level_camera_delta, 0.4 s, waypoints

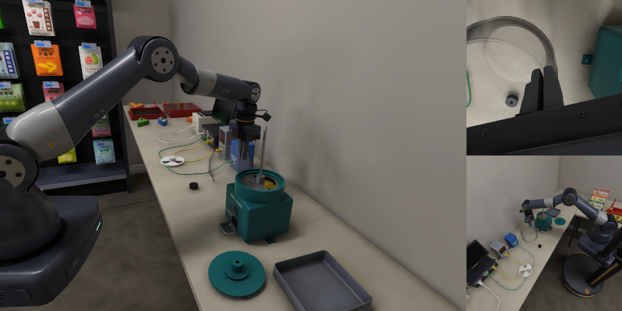R 53 365 876, 0 100 0, 66 0 -75, 3. Camera 518, 2 39 92, 100 -5 0

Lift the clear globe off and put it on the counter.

R500529502501499500498
